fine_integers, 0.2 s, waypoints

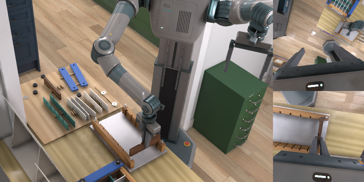R 639 15 961, 0 0 -100, 59 81 0, 11. L 576 360 1453, 0 0 -100, 0 -100 0, 128. Base. Camera 1837 224 2320, -74 -17 -65, -28 96 7
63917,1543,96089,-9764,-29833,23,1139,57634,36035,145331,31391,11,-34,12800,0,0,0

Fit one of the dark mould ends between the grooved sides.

63912,1213,96079,-9769,-29830,15,0,57621,35997,145346,31400,8,-50,12800,2,-9,-4
